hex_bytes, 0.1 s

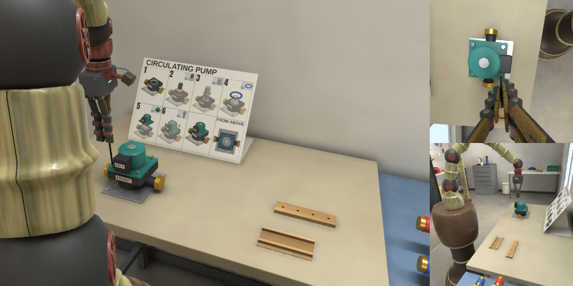R -270 442 812, -1 100 0, -22 0 -98, 4. Base. Camera 618, 2 49 87, 100 -4 0

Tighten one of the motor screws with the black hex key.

80C8137FD7FC7FE534FFF800800800
